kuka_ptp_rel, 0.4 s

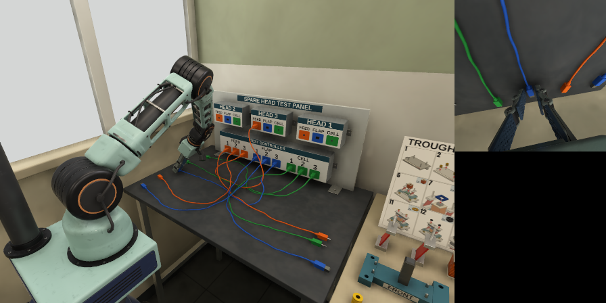R joints 4 56 33 89 14 36 -95, 531 328 24, -8 57 -82, -99 -15 0, 25. Torso joints 373. Base. Camera -134 -508 570, 71 57 -41, 62 -79 -3

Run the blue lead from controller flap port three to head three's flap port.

PTP_REL {A1 0.00, A2 0.32, A3 0.05, A4 -0.25, A5 -0.01, A6 0.19, A7 -0.06}
GRIP(0.0)
